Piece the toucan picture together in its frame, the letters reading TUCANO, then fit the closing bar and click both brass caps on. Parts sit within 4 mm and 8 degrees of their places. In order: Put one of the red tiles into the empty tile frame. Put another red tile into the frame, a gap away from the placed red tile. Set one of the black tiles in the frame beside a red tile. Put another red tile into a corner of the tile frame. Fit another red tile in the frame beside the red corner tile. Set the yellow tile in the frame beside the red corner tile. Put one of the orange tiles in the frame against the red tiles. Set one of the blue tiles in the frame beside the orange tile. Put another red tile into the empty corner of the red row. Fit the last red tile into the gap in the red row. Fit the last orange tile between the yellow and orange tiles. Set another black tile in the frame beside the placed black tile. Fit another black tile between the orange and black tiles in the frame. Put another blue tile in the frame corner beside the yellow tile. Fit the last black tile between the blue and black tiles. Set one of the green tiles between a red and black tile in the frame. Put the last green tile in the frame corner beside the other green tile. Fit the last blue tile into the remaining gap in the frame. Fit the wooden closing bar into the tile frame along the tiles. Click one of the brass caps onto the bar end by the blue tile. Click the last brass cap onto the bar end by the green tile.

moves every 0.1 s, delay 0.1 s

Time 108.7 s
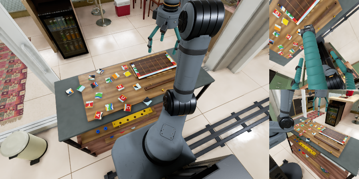C555 R535610393500600499592500539128e541543335

hold
R500502500
R500508500e500508500
R500516500e500517500
R500522500e500521500
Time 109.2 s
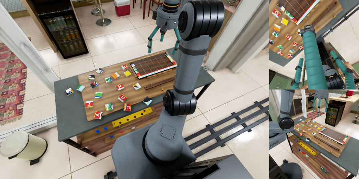C555 R535611393500600499592501539128e541543335

R500526500e500520499
R500523500e500520500
R500521500e500520500
R500519500e500520500
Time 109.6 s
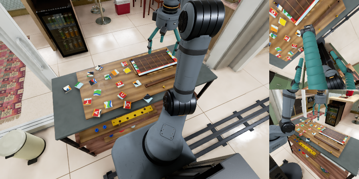C555 R535612393500600499592501539128e541543334

R500519500e500520500
R500520500e500520500
R500520500e500520500
R500517500e500520500
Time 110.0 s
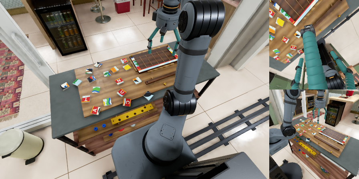C555 R535612393500600499592501539128e541543334

R500512500e500519501
hold
hold
R500500500
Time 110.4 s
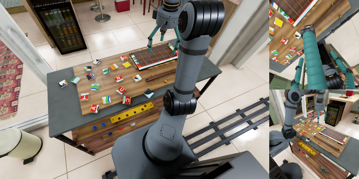C555 R535610393500600500592500539128e541543334

hold
hold
R495503500500500501460
R489507500500499501460
R478513500499498502460
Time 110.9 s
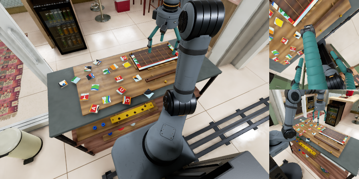C555 R533611393499600499592501539125e540543335

R466520499498498503460
R456529500498497504460
R449535500498496505466
R446541499498496506500
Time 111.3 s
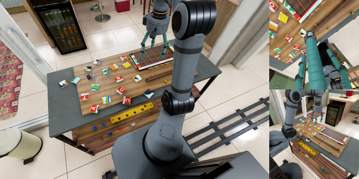C555 R517622392494600496590507543092e534545339

R446545499498496506500
R446547499498497506500
R446547500498497506500
R446546500498496507500
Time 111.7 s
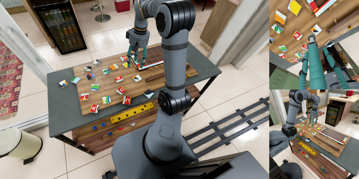C555 R493642392487599491587516547071e523550348

R447544500499496507500
R454539500499497505500
R462532500499498504500
R473522501500498504500
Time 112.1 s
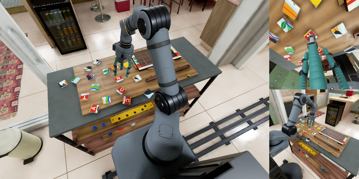C555 R472661391481597486583524551071e510559358

R485512501500499503500
R494505501
hold
R500500500
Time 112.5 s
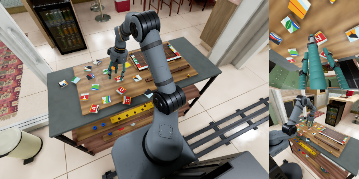C555 R466666391478596486582526551071e507561360

hold
R501501500
R502505501
R503511501501500500500
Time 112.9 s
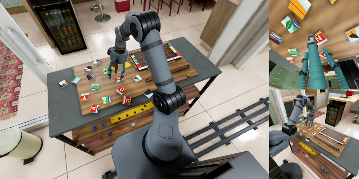C555 R466666391478596486582526551071e508561360

R503516501
R502517501500500500485
R501512501
hold
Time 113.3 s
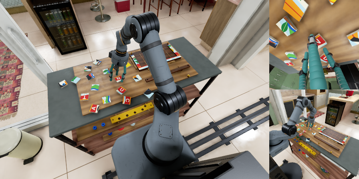C555 R467673392478597486582526552069e507564362

R500500500
R500500499
hold
hold
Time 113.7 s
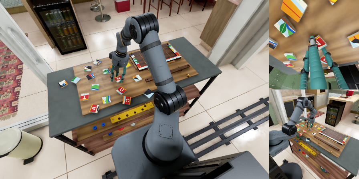C555 R467673392478597486582526552059e507564362

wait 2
R500496500500500500492
R500492501500501500500
R502485503500505500500
R506479506500511500500
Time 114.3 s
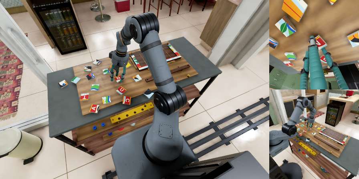C555 R467671392478597487582526550058e508562361

R511477511500520501500
R516479516500527501500
R519485520499533501500e520491492
R521492523499537501500
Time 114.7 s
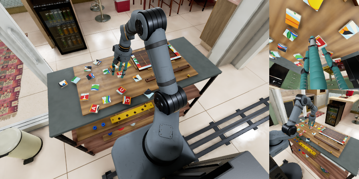C555 R473661398474596495594527520058e516557357

R522497524500538502500
R523499523501539502500
R524499523501540501500
R525499522501539501500
